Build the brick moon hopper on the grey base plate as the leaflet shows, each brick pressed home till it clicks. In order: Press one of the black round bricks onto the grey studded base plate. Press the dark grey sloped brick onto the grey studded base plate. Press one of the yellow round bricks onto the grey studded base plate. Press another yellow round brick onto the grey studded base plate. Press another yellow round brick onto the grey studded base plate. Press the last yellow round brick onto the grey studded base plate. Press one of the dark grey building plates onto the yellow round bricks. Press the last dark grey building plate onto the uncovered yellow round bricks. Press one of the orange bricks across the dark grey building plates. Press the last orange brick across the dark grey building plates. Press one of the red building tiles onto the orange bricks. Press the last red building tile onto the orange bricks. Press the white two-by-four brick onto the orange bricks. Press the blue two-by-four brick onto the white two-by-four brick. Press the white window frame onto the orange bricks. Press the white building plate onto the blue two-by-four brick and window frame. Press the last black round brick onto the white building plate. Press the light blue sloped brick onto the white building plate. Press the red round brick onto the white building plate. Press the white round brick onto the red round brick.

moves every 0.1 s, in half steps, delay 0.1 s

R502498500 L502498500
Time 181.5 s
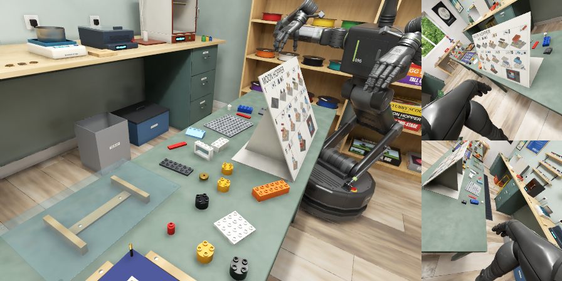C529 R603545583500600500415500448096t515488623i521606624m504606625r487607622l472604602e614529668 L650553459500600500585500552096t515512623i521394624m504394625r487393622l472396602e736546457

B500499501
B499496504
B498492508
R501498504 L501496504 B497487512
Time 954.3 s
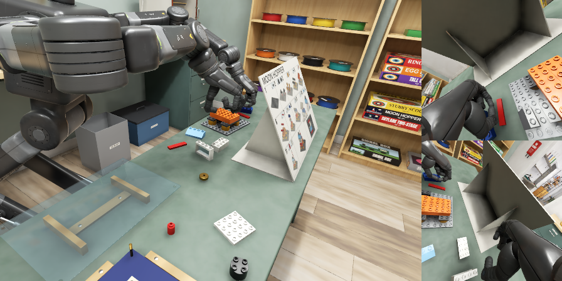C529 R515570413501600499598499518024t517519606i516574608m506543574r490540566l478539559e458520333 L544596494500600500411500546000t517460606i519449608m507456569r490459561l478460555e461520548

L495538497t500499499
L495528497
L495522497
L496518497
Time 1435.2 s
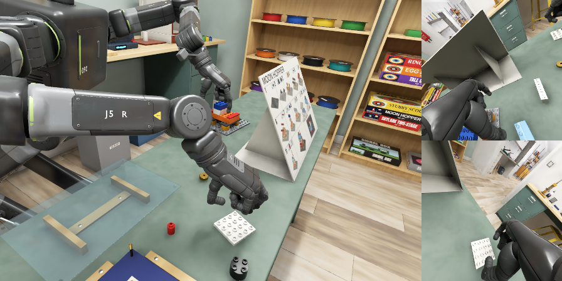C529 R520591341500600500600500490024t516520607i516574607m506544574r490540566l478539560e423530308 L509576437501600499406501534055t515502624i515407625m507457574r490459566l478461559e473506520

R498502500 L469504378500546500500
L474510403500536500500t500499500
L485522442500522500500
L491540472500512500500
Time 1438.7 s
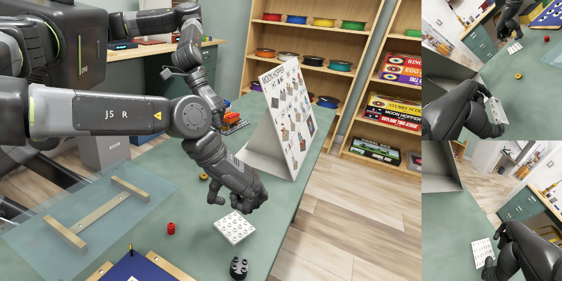C529 R520591341500600500600500490024t516520607i516574607m506544574r490540566l478539560e423530308 L505583413500600499419501559040t515493625i515419625m507457567r490460559l479461554e478513503

L528464575500432500500
L530488577500430500500
L532500578502430500500m500499499r499499499l500499499
L532502578502432500500e497498518
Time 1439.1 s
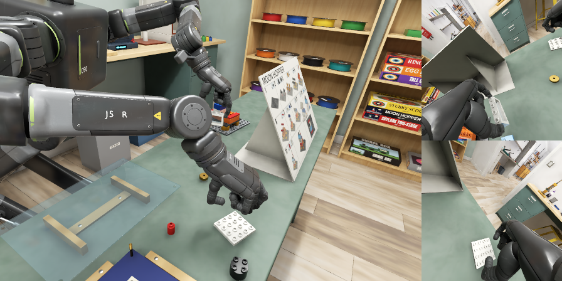C529 R520591341500600500600500490024t516520607i516574607m506544574r490540566l478539560e423530308 L510574428500600499402500518040t515493625i515419625m507457564r491459557l479460552e476506508

L530502577502432500500e497498516
L530500577502430500500m500499499r500498499l500499499e497498516
L530502577502430500500
L530500575502432500500
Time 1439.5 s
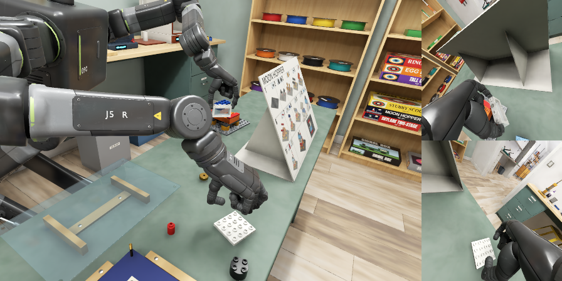C529 R520591341500600500600500490024t516520607i516574607m506544574r490540566l478539560e423531308 L517575445500600500404500470041t515493625i515419625m507456563r490458556l478458551e475504511

L528502575502434500500
L524504564502444500500
L517504548500456500500e500508508
L510512531500472500500e501508504
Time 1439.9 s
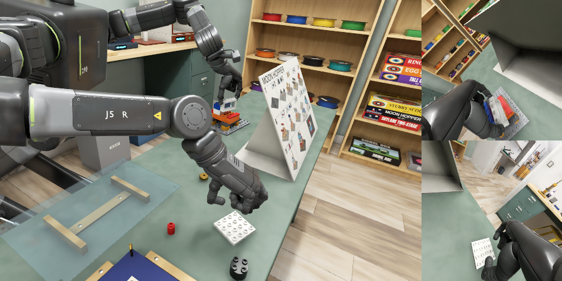C529 R520591341500600500600500490024t516520607i516574607m506544574r490540566l478539560e423531308 L523574460500600500427500432041t515493625i515419625m507455563r490457556l478458551e475506512

L504520513502486498500e504516501
L500528502e506522499
L498522498
hold
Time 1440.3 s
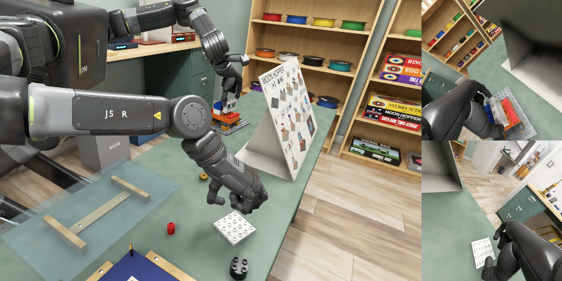C529 R520591341500600500600500490024t516520607i516574607m506544574r490540566l478539560e423530308 L525578464500600500437500422041t515493625i515419625m507455563r490457556l478458551e476508512

L496504497
L496502497
hold
hold
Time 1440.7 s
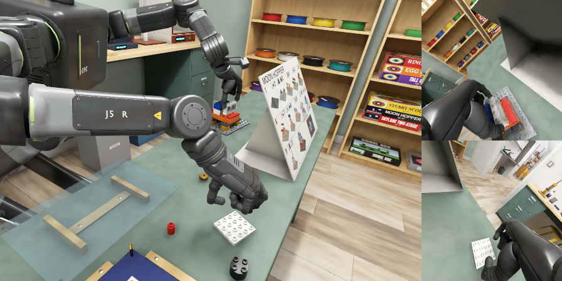C529 R520591341500600500600500490024t516520607i516574607m506544574r490540566l478539560e423530308 L525579464500600501437501423041t515493625i515419625m507455563r490457556l478458551e476508512

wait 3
R499504496 L501500496
R502508492 L501502494
R504518491 L501504496
R504526491 L498504498
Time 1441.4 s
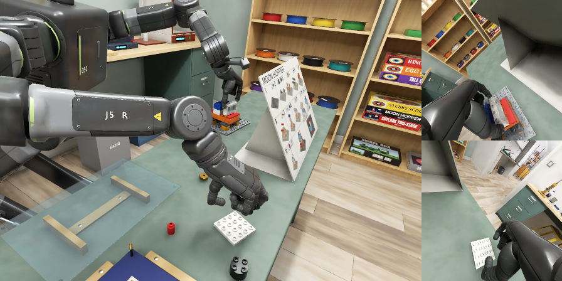C529 R520592340500600500600500490024t516520607i516574607m506544574r490540566l478539560e423531308 L525580464500600501437500423041t515493625i515419625m507455563r490457556l478458551e476509511

R502536492500502500500 L498506498
R501540494 L498508498
R499542496 L496508497
R499536496t500502500i500498501
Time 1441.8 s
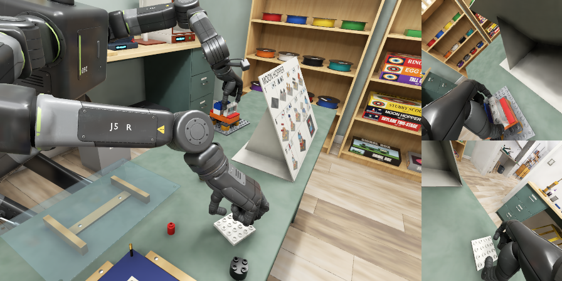C529 R521598339500600500599500489024t516520607i516574607m506544574r490540566l478539560e424532309 L525581464500600501437500423041t515493625i515419625m507455563r490457556l478458551e476509511

R496528497t501504500i501495501
R498518500t501504500i501495500
R498510500t501504500i501495500
Rt500503500i500495500
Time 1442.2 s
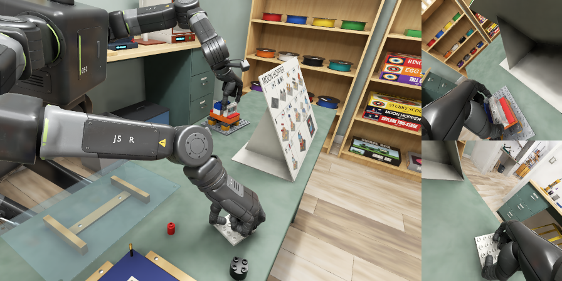C529 R521603339500600500599500489019t517523606i517570608m506544574r490540566l478539560e425534309 L525581464500600501437501423041t515493625i515419625m507455563r490457556l478458551e476510511

Ri500495500 L498502498
Rt500502500i500500499
Rt500499500i501498499
R496504497t500502499i501496498m500500498r500501498l501501498
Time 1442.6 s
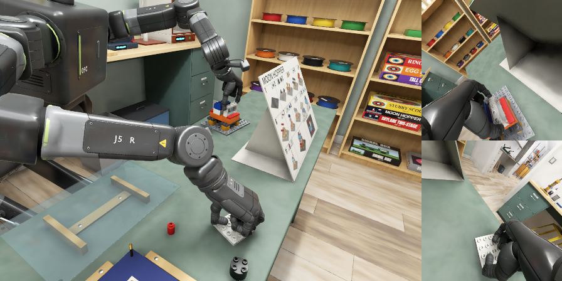C529 R521603339500600500599500489016t517525607i517567608m506544574r490540566l478539560e425534309 L525581464500600501437500423041t515493625i515419625m507455563r490457556l478458551e476510511

Ri501495498m500500497r500500497
Rt500503499i500495498m500500497r500500497l501501497 L498504498t501478498i502521497m500500501r500501501l501501501
Rm500500497r500500497 L498508498t502466494i504532492
Rm500500497r500500497l500500498 L496512497t502462492i504535490
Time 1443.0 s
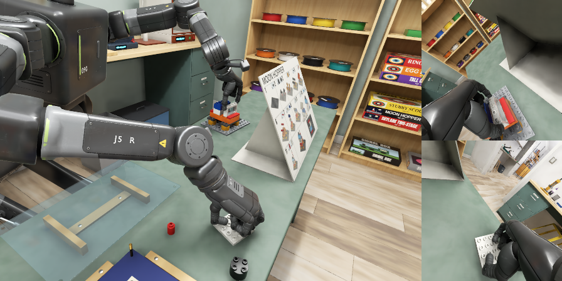C529 R521603339500600500599500489015t517525606i517567608m506544571r490540563l479540557e425534309 L525581464500600501437500423040t515493625i515420625m507455563r490457556l478458551e476510511

Rm500500497r500500497l500500498 L496516499t502462492i504536490
L496518499m500500499r500499499
Rm500500497r500501498l500501498 L498522500l500499499
L498520500
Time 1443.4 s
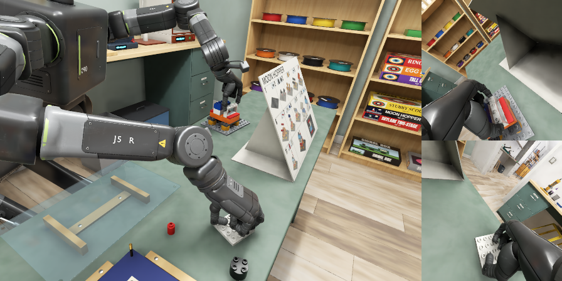C529 R521603339500600500599500489015t517525606i517567608m506544568r490540560l479540555e425534309 L525582463500600500437501423039t515492624i517420625m507455563r490457557l479459552e476510511

hold
Rm500500499r500501499l500500499 L498518500500502502500
hold
hold
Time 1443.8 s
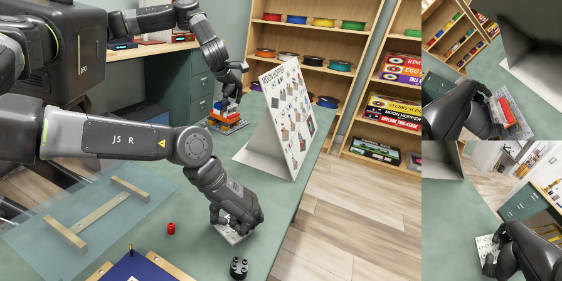C529 R521603339500600500599500489015t517525606i517567608m506544565r490541559l478541553e425534309 L525582463501600500437501422039t515492624i517420625m507455563r490457556l478458551e476511511

Rr500501499
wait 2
R500502498 L496510497t501480498i500519497
R500498498 L496502497t500499500i500501500
R500492498 L496502497t500501500i500499500
R498486500 L496500499t500501500i501499500
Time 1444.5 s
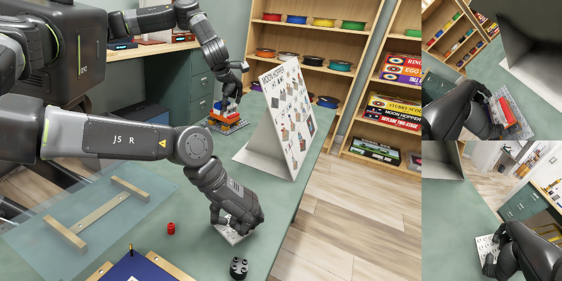C529 R521603339500600500599500489015t517525607i517567608m506544565r490542558l478541553e425534309 L526582463500600500437500423041t515493624i516419625m507455563r490457556l478458551e476511511

R496482499 Lt500501500i501499500
R495476503 L496496497t500492500i499505500m500501511r500503510l501503509
R498448520502498500500 L496492497t501478499i500519498m500501509r500503508l501503507
R499418547 L498484500t502465495i501532493m500500504r500501503l500501503
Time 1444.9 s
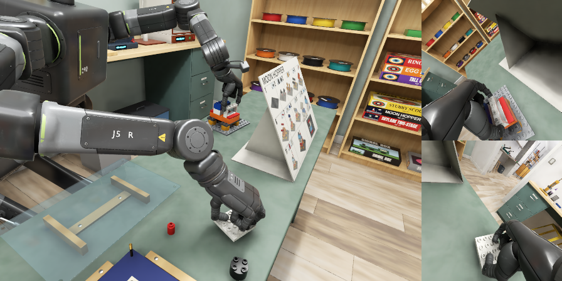C529 R521600339500600500599500489015t517525607i517567608m506544565r490542558l478541553e424533309 L525582464500600500436500423042t515494624i517418625m507456565r490458558l479459552e476510511

R498392583500496500500e540466516 L497468504500502500500t503462493i503536490m500500497r500500497l500500498
R498386614500494500500e564460529 L499454514500508500500t503462492i504537490
R498402634500492500500e582464541 L502452539500520500500t502462492m500500497r500500497l501499498
R496432642500494500500e593470553 L505466568500534500500t502463492m500500497l501499498e468480591
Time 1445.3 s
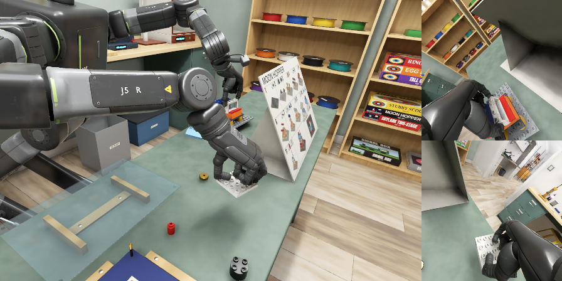C529 R521580354500600500600500492015t517525607i517567608m506544565r490542557l478541553e428528310 L525576465500600500435500424038t515491625i515419625m507456568r490460560l479461555e475507513

R496466642500494500500e598478562 L507482599500548500500m500500497r500499497l501499498e451492625
R498486642500494500500e602482573 L507492618500558500500m500500497l500500498e433506644
R496502642500492502500e602488583 L505500627500564500500e418524649
R499502640500492500500e599488595 L507500630500566498500m500499498r499499499l500499499e409534639
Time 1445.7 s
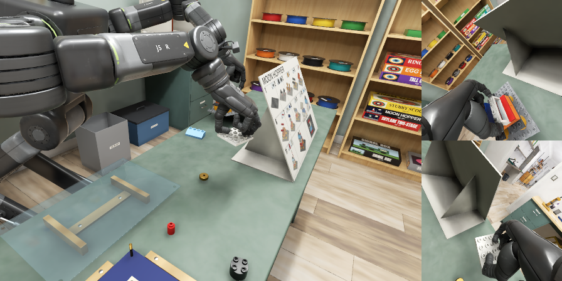C529 R521570384500600500600500496015t517525607i517567608m506544565r490542557l478541553e444523320 L527571483499600500415500448038t514491625i517419626m507456564r491459558l479460553e466504536

R499502640502492500500e594492602 L507502630500566498500e403540621
R497504640502494500500e588496611 L505510627500564500500e407546598
R496502642502494500500e582496622 L506530624500562500500r500499499l500499499e422550574
R496500642500494498500e572496628 L506550613500556498500
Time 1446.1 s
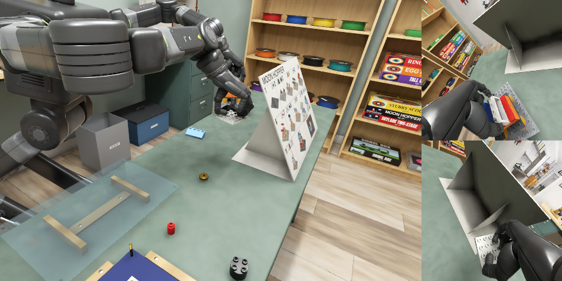C529 R521570413500600500600500502015t517525607i517567608m506544565r490542557l478541553e461521337 L529573509499600500400499491039t514491625i517419626m507455563r490458557l479459552e446511560

R496502642500492498500e564496639 L504572584502544498500
R499502640500492500500e552502639 L502574553502528498500
R500502636502494500500e541502645 L495574527502514502500
R499504630502494500500e528506638 L496554509
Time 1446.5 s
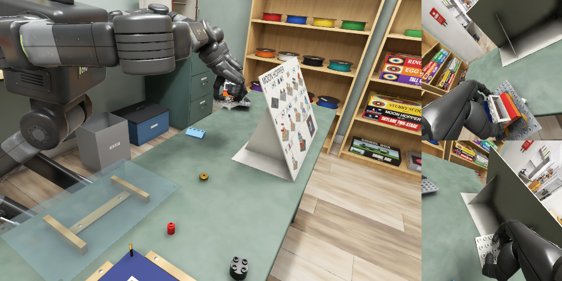C529 R521570442500600500600500507015t517525607i517567608m506544565r490542557l478541553e473519361 L531582527501600500402501521038t515491624i517420625m507455563r490457556l478458551e437519568

R497506607e517506620 L491542502t501466491i503535489
R499512577500496498500
R502528541 L489542502502500509500
R503538517
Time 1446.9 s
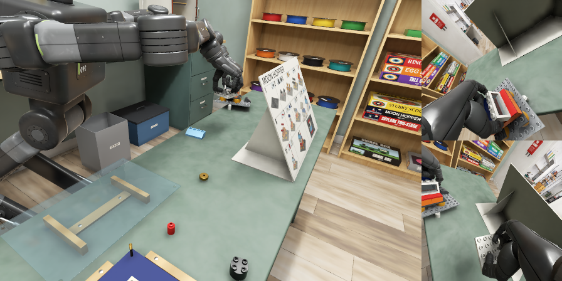C529 R520571464500600500600500509015t517525607i517567608m506544565r490542557l478541553e476520382 L532584528504600499403504524029t518484624i516424625m507455562r490457556l478458551e437520568

R500538502
R500526498 L487540504
hold
hold
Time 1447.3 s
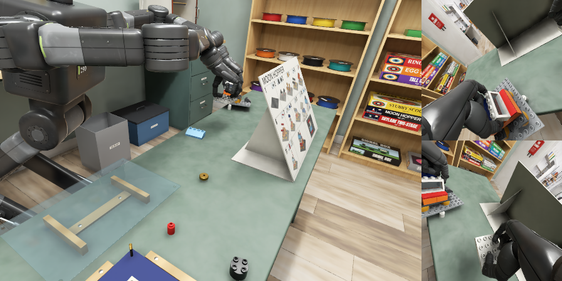C529 R520578466500600500599500510015t517525607i517567608m506544565r490542557l478541553e477524384 L532584528503600499403504525029t518484624i515424625m507455562r490457556l478458551e437520568

hold
R498502498
hold
Lt500473494i504528492
Lt499478496i503523495
Lt499481497i502520496
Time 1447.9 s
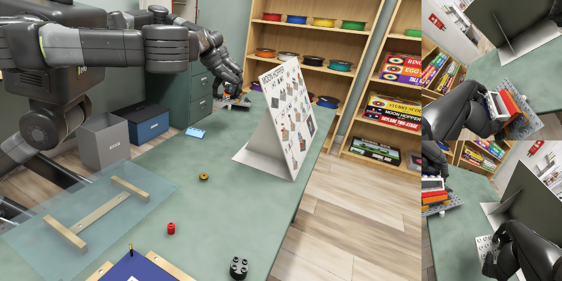C529 R520578466500600500599500510015t517525607i517567608m506544565r490542557l478541553e477524384 L532584528504600499403504525029t518484624i515424625m507455562r490457556l478458551e437520568

Lt498484498i501517497
Lt498486498i501516497
Lt498487499i501514498
Lt498488499i501513498
Lt498489499i501512498
L489538504
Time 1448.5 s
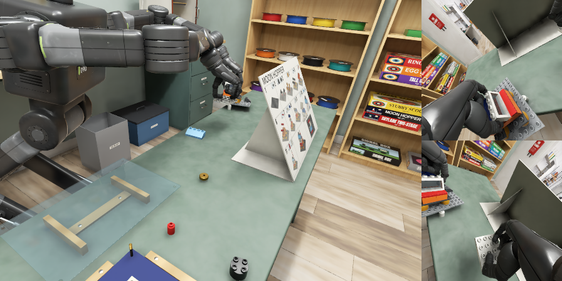C529 R520578466500600500599500510015t517525607i517567608m506544565r490542557l478541553e477524384 L532584528504600499403504525030t518485624i516424625m507455562r490457556l478458551e437520568

L489536504t498490499i501511498
L487534504
L487532504
hold
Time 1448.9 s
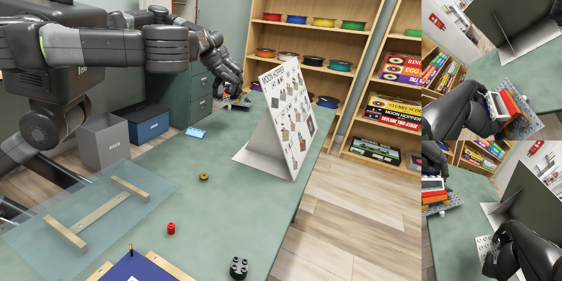C529 R521578466500600500599500510015t517525607i517567608m506544565r490542557l478541553e477524384 L532584528504600499403504525030t518485624i516424625m507455562r490457556l478458551e437520568

hold
hold
L487530504
Rt499503498i501495499 L487528504
hold
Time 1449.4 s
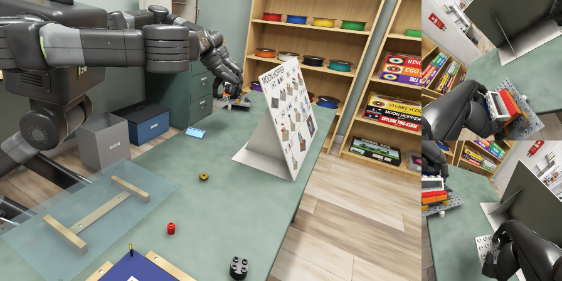C529 R521578466500600500599500510015t517525607i517567608m506544565r490542557l478541553e477524384 L532584528504600499403504525030t518485624i516424625m507455562r490457556l478458551e437520568

L489526502
hold
L490526500
hold
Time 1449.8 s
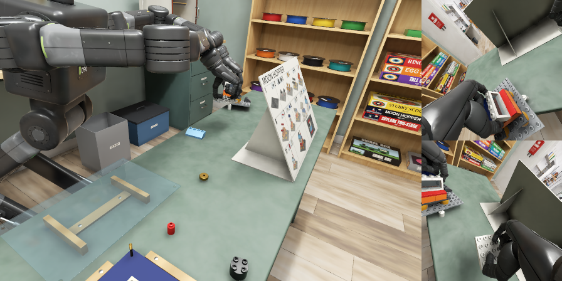C529 R521578466500600500599500510015t517526606i517567609m506544565r490542557l478541553e477524384 L532584528503600499403503525030t518485624i516424625m507455562r490457556l478458551e437520569

hold
L490524498
L490522498
L492520498
L493516496
L493514496
hold
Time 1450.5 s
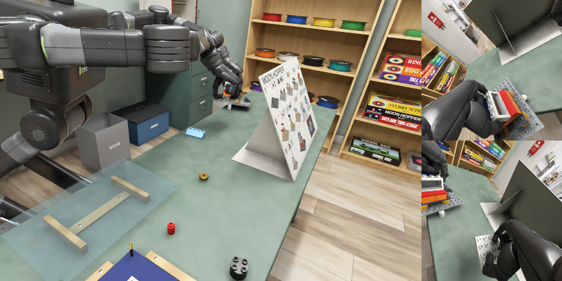C529 R521578466500600500599500510015t517526606i517567609m506544565r490542557l478541553e477524384 L532584528503600499403503524030t518485624i516424625m507455562r490457556l478458551e437520568

L493512496
hold
hold
L495510495
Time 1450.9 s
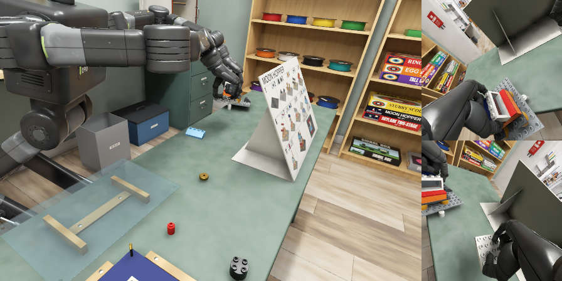C529 R521578466500600500599500510015t517526606i517567609m506544565r490542557l478541553e477524384 L532584528502600499403502524030t517485624i516424625m507455562r490457556l478458551e437520568

L495508495
L495506495
L495504495
L497502495
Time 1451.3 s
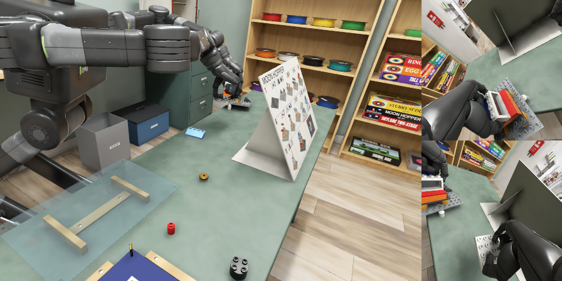C529 R521578466500600500599500510015t517526606i517567609m506544565r490542557l478541553e477524383 L532584529502600499403502524030t517485624i516424625m507455562r490457556l478458551e437520568

L497500495
hold
hold
hold
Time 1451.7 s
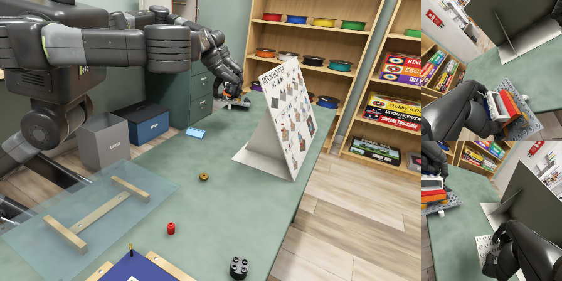C529 R521578466500600500599500510015t517526606i517567609m506544565r490542557l478541553e477524383 L532584529501600499403501524030t516485624i516424625m507455562r490457556l478458551e437520568

hold
L495500493
L495498493
L495496493
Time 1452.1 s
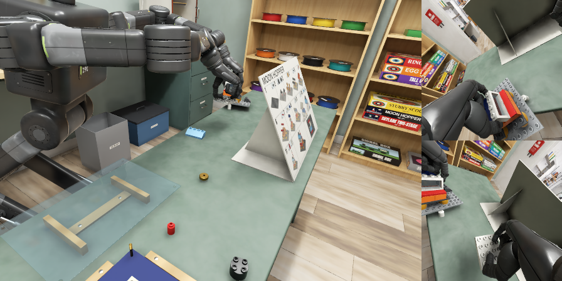C529 R521578466500600500599500510015t517526606i517567609m506544565r490542557l478541553e477524383 L532584528500600500403501524030t516485624i515424625m507455562r490457556l478458551e437519568

hold
L497498495t500492499i500507499
L497502495i500506500
L497500495t500494500
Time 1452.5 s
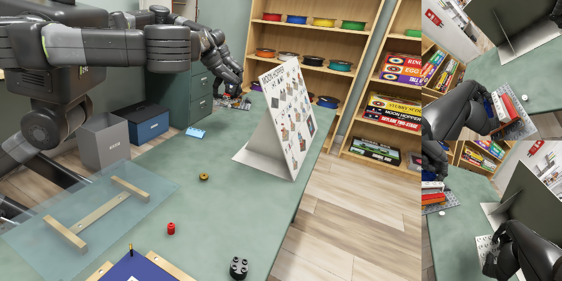C529 R521578466500600500599500510015t517526606i517567609m506544565r490542557l478541553e477524383 L532583528500600500403500524014t516475623i516436623m507455562r490457556l478458551e438519568

L495502497t500495500i500503500
L495500497t500497500i500501500
Lt500499500i500497501
Lt500502500i499495501m500500502r500500501l500501501
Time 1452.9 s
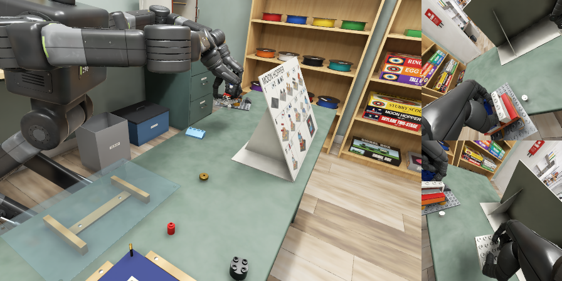C529 R521578466500600500599500510015t517526606i517567609m506544565r490542557l478541553e477524383 L532583528500600500403500524005t516468623i516441623m507455562r490457556l478458551e437519568

R496498497 Lt500504501i499494501m500501504r500501503l501501502
R496490497 L498500498t500504501m500501505r500501504l501502503
R494474491t501503500i501495498 L498498500t499506501i499495501m499501510r500502509l501502508
R488454479t501502500i500496499 L498494502
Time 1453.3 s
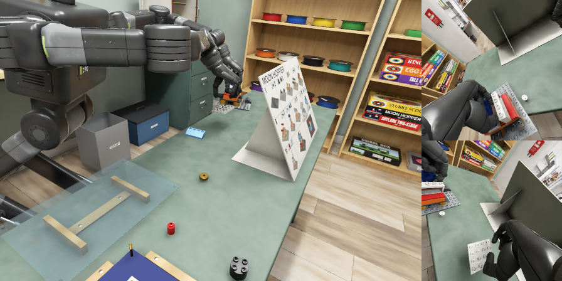C529 R521577466500600500599500510011t516528605i518563607m506544565r490542557l478541553e477524383 L532583528500600500403500524011t515471623i516435624m507456566r490458559l479459553e438519568

R476446457t501500501i500499501m500499509r500498509l501498507e496470479 L496490501t500503501
R465446432t500503501i500497501e491466451 L496486499
R457462418t500504501i500496501e488476436 L495484497t500506500i500495500
R470482443 L497488495t500511500i500489500
